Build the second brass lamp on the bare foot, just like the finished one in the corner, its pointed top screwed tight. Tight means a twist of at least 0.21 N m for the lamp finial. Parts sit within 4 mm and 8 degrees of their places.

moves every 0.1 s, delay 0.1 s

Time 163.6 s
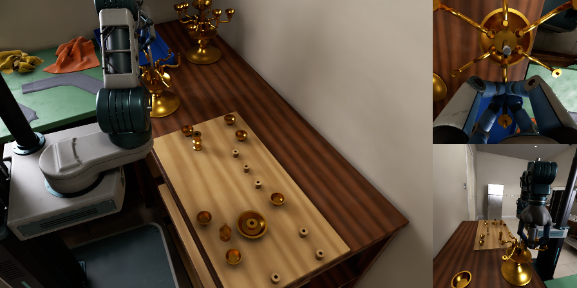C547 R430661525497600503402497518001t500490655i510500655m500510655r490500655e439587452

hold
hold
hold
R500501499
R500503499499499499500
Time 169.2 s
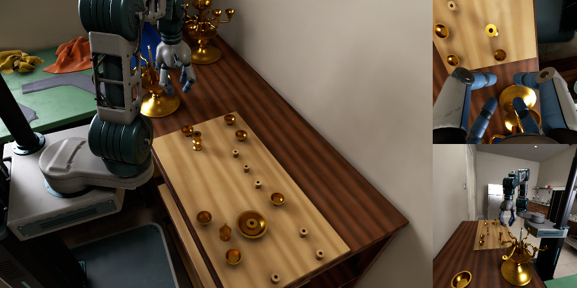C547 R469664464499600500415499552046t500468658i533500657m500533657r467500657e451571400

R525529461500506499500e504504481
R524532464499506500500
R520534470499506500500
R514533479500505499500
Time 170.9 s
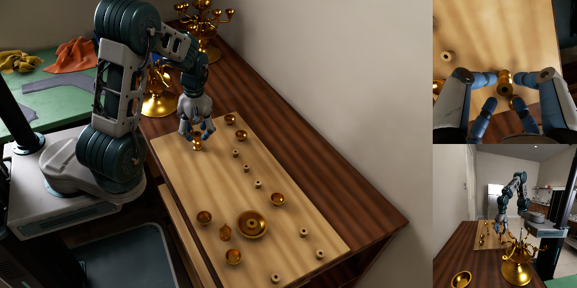C547 R482694446500600500421500562046t500468658i533500657m500533657r467500657e459578402

R500512500
hold
R500501500
hold
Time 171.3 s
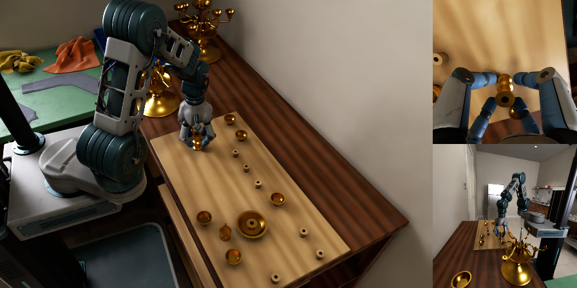C547 R482698446500600500421500562046t500468658i533500657m500533657r467500657e460579404

hold
Rt500506500i495500500m500496500r505500500
hold
Rt500506500i495500500m500496500r505500500
Rt500506500i495500500m500496500r505500500
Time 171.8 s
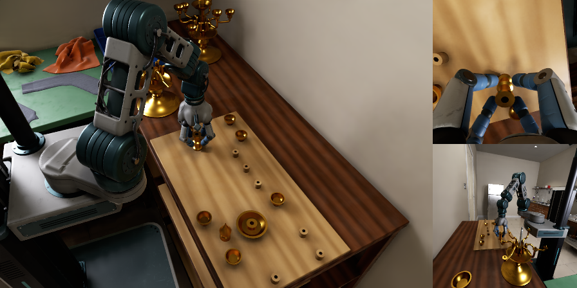C547 R482698446500600500421500562037t500473658i528500657m500529657r472500657e459579404

Rt500506500i495500500m500496500r505500500
Rt500506499i495500500m500496500r505500500
Rt500506499i495500500m500496500r505500500
Rt500505500i495500500m500496500r505500500
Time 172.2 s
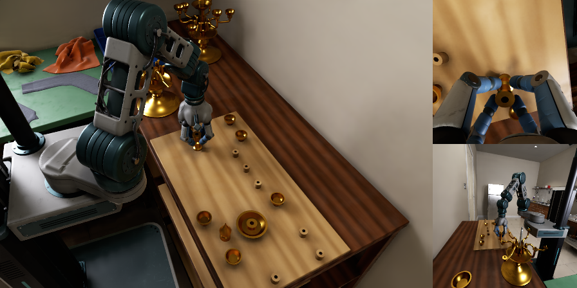C547 R482698446500600500421500562025t500481657i523500657m500525657r477500657e459579404

Rt500504500i495500500m500496500r505500500
Rt500499500i495500500m500496500r505500500
R500500500i495500500m500496500r505500500
Ri499500500m500496500r501500500
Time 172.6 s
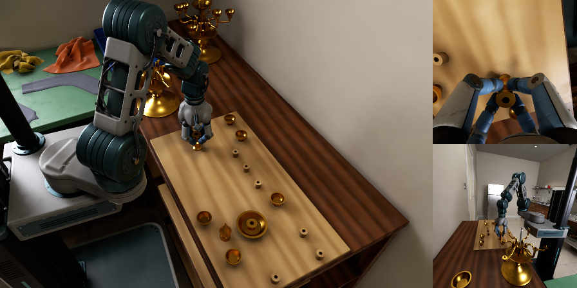C547 R482698446500600500421500562020t500482657i518500658m500521657r481500658e459579404

R500498500t500501500i499500499m500499500r502500499
R500493500t500512494i481500490m500483491r519500489
R500485500500499500500t500523487i465500477m500467478r535500476
R499476501500497500500t500529480i456500464m500458466r544500464
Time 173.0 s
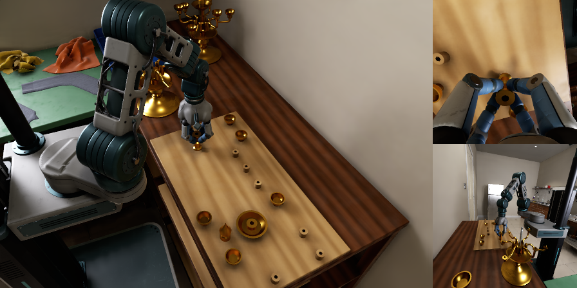C547 R482695446500600500421500562014t500484656i516500657m500518656r483500657e459578402

R497466505500495500500m500459468
R494458509500492500500m500460468
R490453515500491500500
R486453521500490500500t500526482
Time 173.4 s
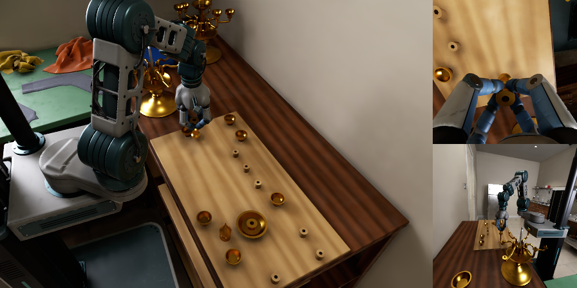C547 R480679449500600500415500553013t500485656i516500657m500517656r484500657e453573396

R483456528500490500500
R479461533499490500500
R477465536499490500500
R475469538500489501500
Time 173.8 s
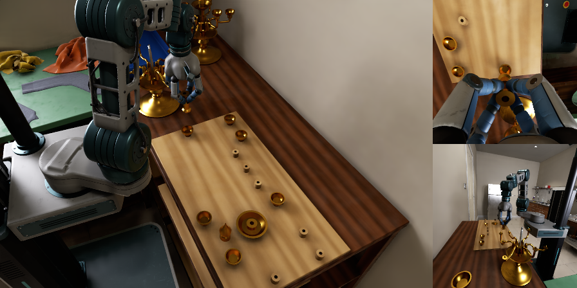C547 R471662462501600500408501540013t500485655i516500657m500517656r484500657e450571398

R474471539500489501500
R474472540500490500500
R474473541500490500500
R473473540500490500500
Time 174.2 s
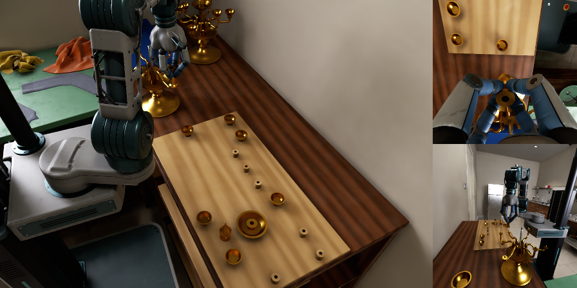C547 R460650479500600500403500526013t500485655i516500657m500517656r484500657e449572409

R473473540500490500500
R473474540500490500500
R474475539500490500500e493511537
R475475538501490500500e492512538
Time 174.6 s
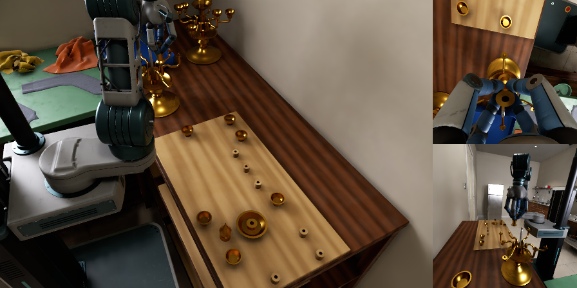C547 R449638496500600499401500511013t500485655i516500657m500517656r484500657e446575425

R478478534501492500500e491511536
R481483529500495500500e491510532
R487491520500497500500e494508522
R494500510e498505510
